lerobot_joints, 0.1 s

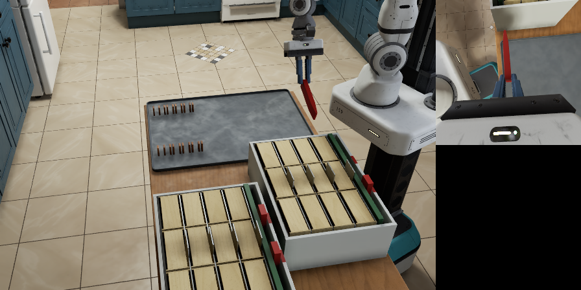R joints 32 -5 142 33 52 -123, 337 -62 169, 17 39 -90, 93 -38 1, 13. Torso joints 504. Base. Camera 1212 848 876, -41 -67 -62, -85 53 0
{"j1.pos": 32.1, "j2.pos": -5.1, "j3.pos": 142.1, "j4.pos": 32.7, "j5.pos": 51.9, "j6.pos": -122.6, "grip.pos": 12, "t1.pos": 503.8, "forward.pos": 0.0, "left.pos": 0.0, "turn_left.pos": 0.0}

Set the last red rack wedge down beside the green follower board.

{"j1.pos": 23.6, "j2.pos": -12.0, "j3.pos": 136.9, "j4.pos": 21.1, "j5.pos": 57.1, "j6.pos": -103.4, "grip.pos": 7, "t1.pos": 503.8, "forward.pos": -0.1, "left.pos": 0.0, "turn_left.pos": 0.0}
